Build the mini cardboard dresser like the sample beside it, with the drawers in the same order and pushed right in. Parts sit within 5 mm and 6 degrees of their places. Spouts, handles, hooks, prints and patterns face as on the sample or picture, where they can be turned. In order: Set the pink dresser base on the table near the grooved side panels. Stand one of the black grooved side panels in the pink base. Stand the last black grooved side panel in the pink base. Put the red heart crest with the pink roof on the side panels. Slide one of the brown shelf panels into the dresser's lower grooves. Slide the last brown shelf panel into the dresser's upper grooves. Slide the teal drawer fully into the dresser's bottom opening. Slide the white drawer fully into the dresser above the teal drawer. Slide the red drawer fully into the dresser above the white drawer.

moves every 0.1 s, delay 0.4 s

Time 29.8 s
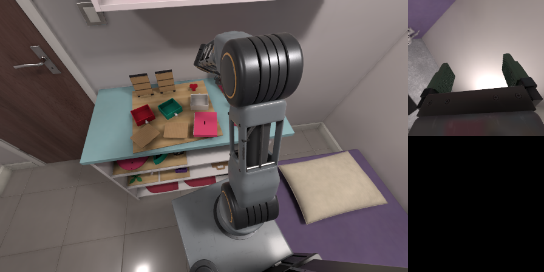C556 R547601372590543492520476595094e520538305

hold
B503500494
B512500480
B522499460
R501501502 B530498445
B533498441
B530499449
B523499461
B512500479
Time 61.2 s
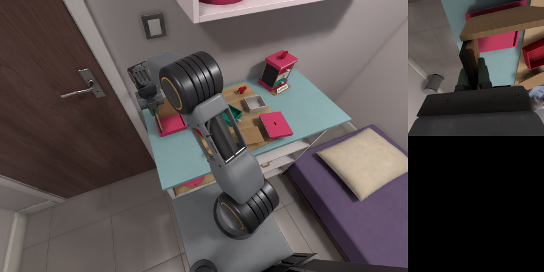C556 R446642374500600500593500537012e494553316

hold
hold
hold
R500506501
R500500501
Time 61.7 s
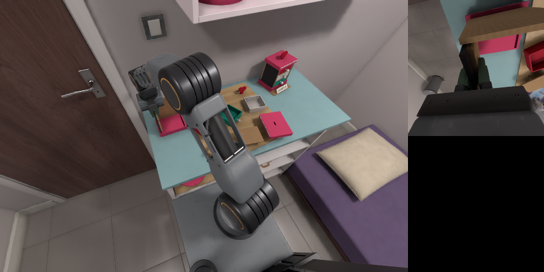C556 R445644374499600502593500537012e493554317

R500495500
R501490498
R503491494
R503497491
R502500494
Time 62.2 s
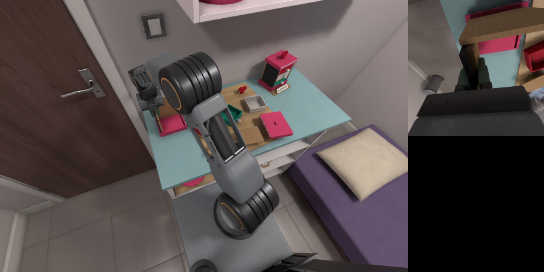C556 R446643374500600501593500537012e494553316

hold
hold
R499500504499501500500
R498500507
R497502507
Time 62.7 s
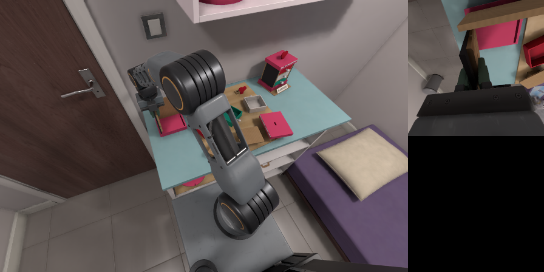C556 R447641371500600501593500537012e495551314

R497502506
R499505503
R500508501500501500500
R500510500
R499510500
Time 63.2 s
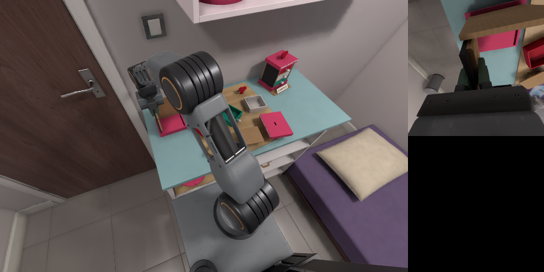C556 R445642374500600500593501536012e494553316

R500511500
R500512500
hold
hold
R500507500
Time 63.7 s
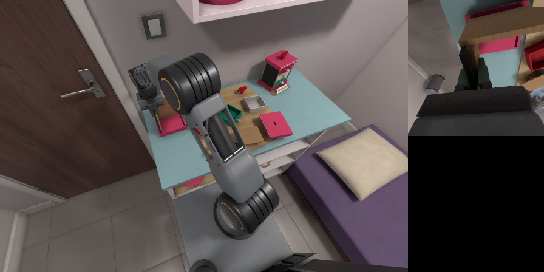C556 R445644374499600500593501536012e493554317

R500496500
R501488499
R501486497
R502490493500500500500
R503496491
R503498495
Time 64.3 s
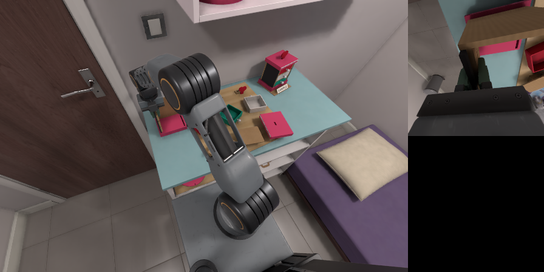C556 R446644374500600500593500536012e493554316

R501497499501500499500
hold
hold
hold
R500500500
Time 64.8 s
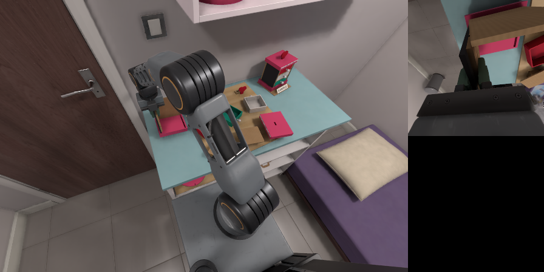C556 R447641371499600499593501536012e495551314

R500502500501500499500
R500505500
R501508500
R501509500
R501510500
R501507500
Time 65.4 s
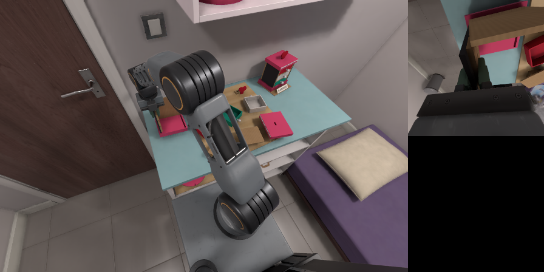C556 R446642371500600500593500536012e494552314

R501505500
R501505500
hold
hold
hold
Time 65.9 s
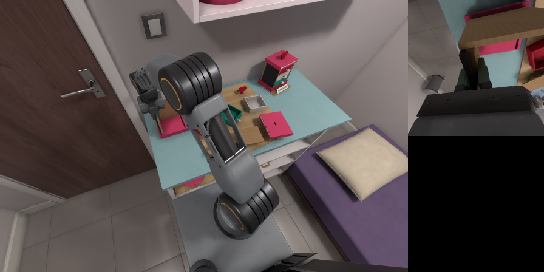C556 R446646371500600500593500536012e493553315

R501505500
R501508500
R501510500
R501509501
hold
hold
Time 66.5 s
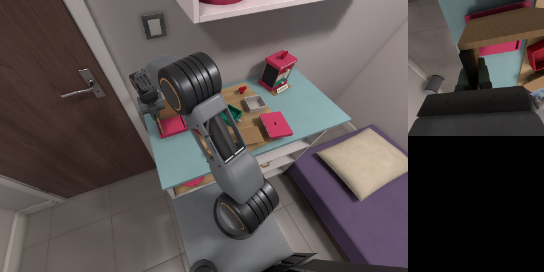C556 R446647371500600500593500536012e493553316

R501503500
R500501500500500500522
R500500500
hold
hold
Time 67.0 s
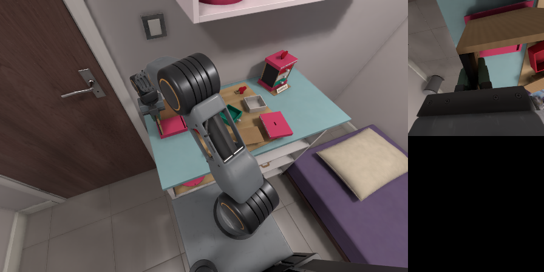C556 R446648371500600500593500536012e493554316

hold
hold
R500499500501500500506
R500494500
R500485499
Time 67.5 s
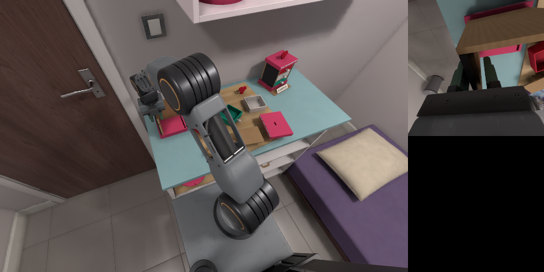C556 R446648371500600500593500536034e493554316

R500469500
R500455500
R501447500
R501447499
R500450499
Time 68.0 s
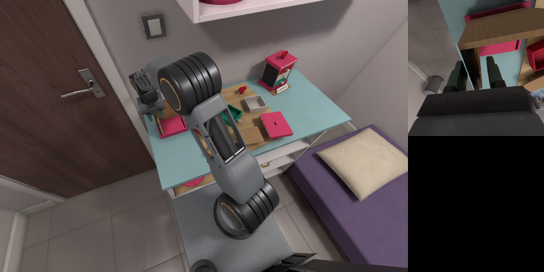C556 R446644371500600501593499536040e495551314

R500454499
R500468500
R500483500
R500494500
hold
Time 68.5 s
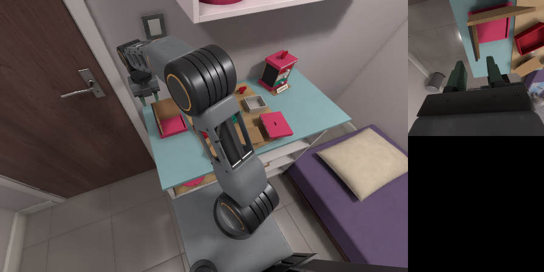C556 R446617371500600501593500536040e500545307

hold
hold
hold
hold
R500504501e500505501
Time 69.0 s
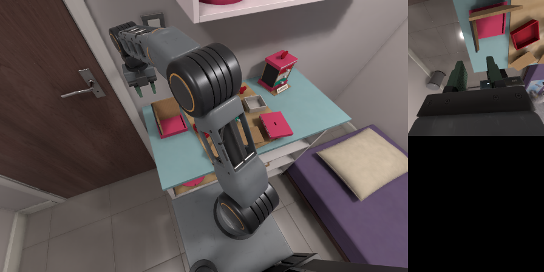C556 R446610371500600501593500536040e500544307

R500512501e500512501
R500520500e500519501
R500525500e500522500
R500526500e500523501
R500524500e500522500
R500522500e500522500
R500522500e500522500
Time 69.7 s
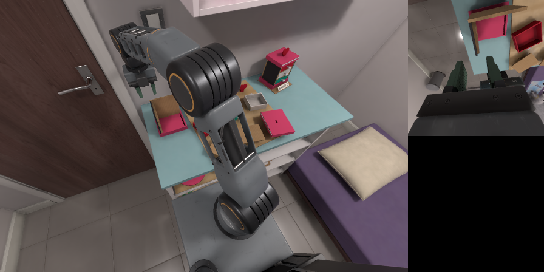C556 R446611371500600501593500536040e500543307

R500521500e500522500
R500520500e500522500
R500515500e501521499
Re501513499
hold
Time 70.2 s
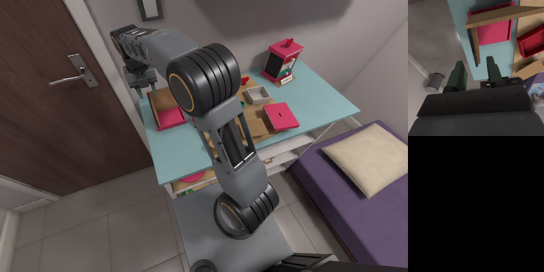C556 R446612371500600501593500536040e500545307

hold
hold
hold
R503500503500498500500
R508498508499494499500
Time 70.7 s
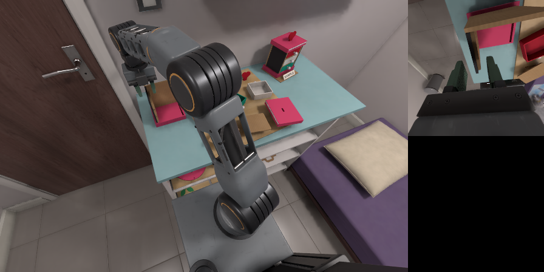C556 R446610371500600501593500536040e500544307

R516495516499485498500
R522493523499477498500
R527494527499473497500
R528495528499471497500
R528497526499469497500
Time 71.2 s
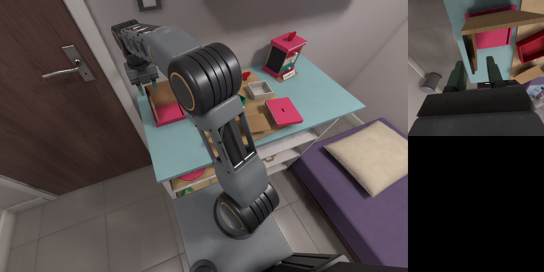C556 R449609374501600500589499546040e501545309

R529498525498468497500
R528500524498469496500
R528501524499469496500
R529503524499468497500
R530503525499468497500
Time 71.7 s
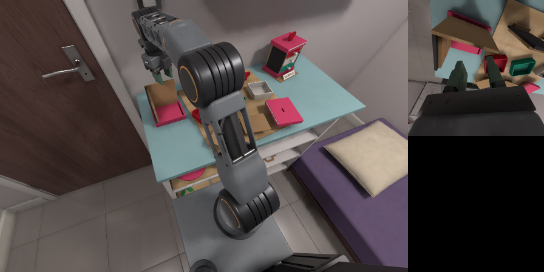C556 R464606388506600500553497585040e504548316

R530503527499469497500
R531503528499469497500
R531503529499471497500
R529503528499474497500
R521502521499481498500
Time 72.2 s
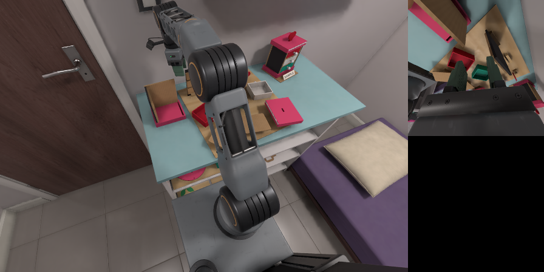C556 R481607403511599503492498600040e507552323

R513501513500489499500
R505500505
R501500502500499499500
R500500500
R500500500500500500500
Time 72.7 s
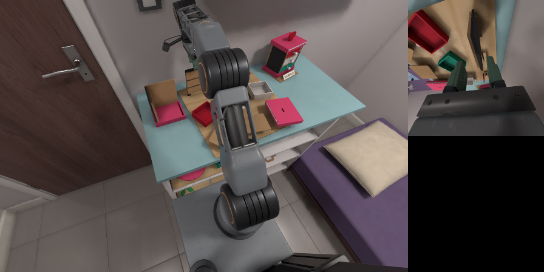C556 R492608414512599505459500591040e511558330

hold
R499500500
R498502499500500501500
R499507499500499501500
R500513499
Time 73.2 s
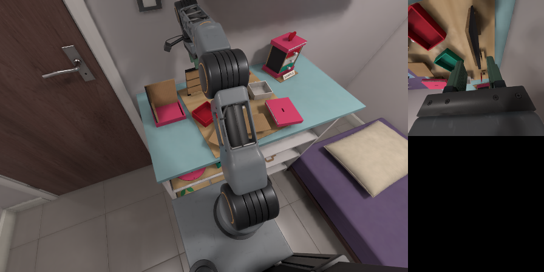C556 R492608414513599505458500591040e511559331

R500520500
R499523500499500500482
R499524500
R500522500
R500515500
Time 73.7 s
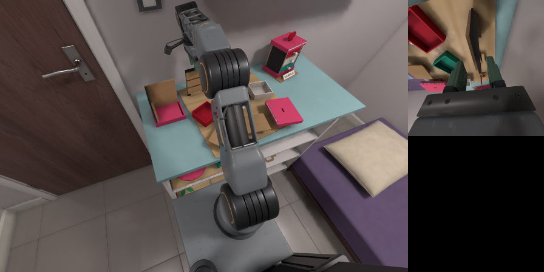C556 R492615414512599505458500591040e511558331

R500509500501500500480
R500504500
hold
hold
R500499500499500500496
